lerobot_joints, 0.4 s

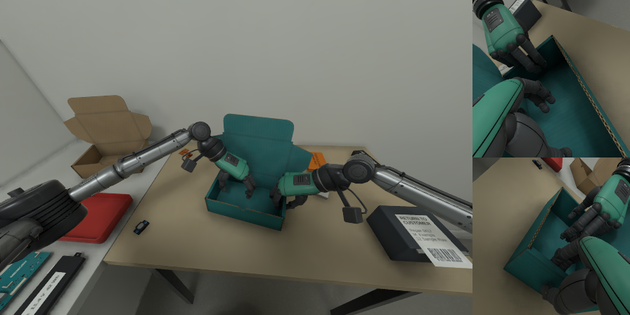R joints 64 56 -62 114 90 -55 -36, 462 -86 38, 9 9 -99, 16 98 10, 4, tips 15 37 123, 23 57 124, 6 57 123, -10 44 55, -22 41 51. L joints 72 38 -63 94 96 -75 -51, 495 60 48, 1 1 -100, 14 99 1, 64, tips 16 -7 124, 24 -89 125, 7 -82 127, -10 -40 66, -22 -39 60. Torso joints 195. Base. Head 7 29. Camera 173 11 452, 77 11 -63, 12 -99 -2
{"right_j1.pos": 63.7, "right_j2.pos": 56.5, "right_j3.pos": -62.2, "right_j4.pos": 114.0, "right_j5.pos": 90.1, "right_j6.pos": -55.1, "right_j7.pos": -35.6, "right_grip.pos": 5, "right_thumb_x.pos": 14.7, "right_thumb_y.pos": 37.3, "right_thumb_z.pos": 122.7, "right_index_x.pos": 22.8, "right_index_y.pos": 56.8, "right_index_z.pos": 124.3, "right_middle_x.pos": 6.2, "right_middle_y.pos": 56.9, "right_middle_z.pos": 123.4, "right_ring_x.pos": -10.2, "right_ring_y.pos": 43.7, "right_ring_z.pos": 55.4, "right_little_x.pos": -22.2, "right_little_y.pos": 41.5, "right_little_z.pos": 51.0, "left_j1.pos": 72.1, "left_j2.pos": 38.5, "left_j3.pos": -62.8, "left_j4.pos": 93.6, "left_j5.pos": 96.0, "left_j6.pos": -75.5, "left_j7.pos": -51.4, "left_grip.pos": 66, "left_thumb_x.pos": 16.4, "left_thumb_y.pos": -7.1, "left_thumb_z.pos": 124.5, "left_index_x.pos": 23.8, "left_index_y.pos": -89.0, "left_index_z.pos": 124.9, "left_middle_x.pos": 6.6, "left_middle_y.pos": -82.3, "left_middle_z.pos": 126.8, "left_ring_x.pos": -9.5, "left_ring_y.pos": -40.5, "left_ring_z.pos": 66.2, "left_little_x.pos": -21.6, "left_little_y.pos": -38.6, "left_little_z.pos": 59.6, "t1.pos": 194.6, "forward.pos": 0.0, "left.pos": 0.0, "turn_left.pos": 0.0, "pan.pos": 7.0, "tilt.pos": 28.5}

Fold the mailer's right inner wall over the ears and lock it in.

{"right_j1.pos": 63.4, "right_j2.pos": 56.4, "right_j3.pos": -62.3, "right_j4.pos": 113.6, "right_j5.pos": 90.3, "right_j6.pos": -55.2, "right_j7.pos": -35.9, "right_grip.pos": 0, "right_thumb_x.pos": 16.7, "right_thumb_y.pos": 53.6, "right_thumb_z.pos": 117.6, "right_index_x.pos": 22.4, "right_index_y.pos": 49.7, "right_index_z.pos": 121.4, "right_middle_x.pos": 5.5, "right_middle_y.pos": 51.0, "right_middle_z.pos": 120.8, "right_ring_x.pos": -10.3, "right_ring_y.pos": 43.7, "right_ring_z.pos": 55.3, "right_little_x.pos": -21.8, "right_little_y.pos": 41.4, "right_little_z.pos": 51.2, "left_j1.pos": 77.6, "left_j2.pos": 44.8, "left_j3.pos": -57.7, "left_j4.pos": 101.5, "left_j5.pos": 101.3, "left_j6.pos": -81.0, "left_j7.pos": -43.0, "left_grip.pos": 72, "left_thumb_x.pos": 15.2, "left_thumb_y.pos": -4.8, "left_thumb_z.pos": 124.4, "left_index_x.pos": 23.7, "left_index_y.pos": -89.0, "left_index_z.pos": 124.9, "left_middle_x.pos": 6.6, "left_middle_y.pos": -89.3, "left_middle_z.pos": 125.8, "left_ring_x.pos": -9.5, "left_ring_y.pos": -40.5, "left_ring_z.pos": 66.4, "left_little_x.pos": -21.5, "left_little_y.pos": -38.6, "left_little_z.pos": 59.7, "t1.pos": 195.2, "forward.pos": -0.1, "left.pos": -0.1, "turn_left.pos": 0.0, "pan.pos": 7.0, "tilt.pos": 28.5}
